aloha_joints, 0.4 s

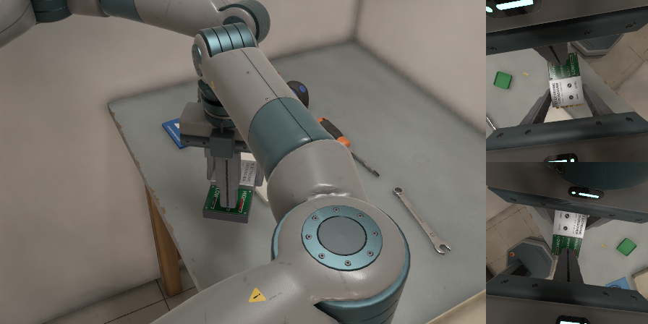R joints 94 0 -89 82 -87 92 -148, 582 121 139, 0 0 -100, 77 -64 0, 2. L joints 97 37 -99 89 110 -82 -80, 628 182 119, -16 -19 -97, -77 64 0, 75. Torso joints 622. Camera 321 -373 713, 37 65 -66, 87 -50 0
[1.700, 0.647, -1.735, 1.553, 1.926, -1.439, -1.403, 0.58, 1.640, 0.004, -1.545, 1.435, -1.511, 1.608, -2.583, 0.01, 0.622]

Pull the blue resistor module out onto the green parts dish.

[1.701, 0.647, -1.733, 1.552, 1.930, -1.441, -1.405, 0.51, 1.647, 0.002, -1.540, 1.432, -1.505, 1.614, -2.585, 0.00, 0.622]
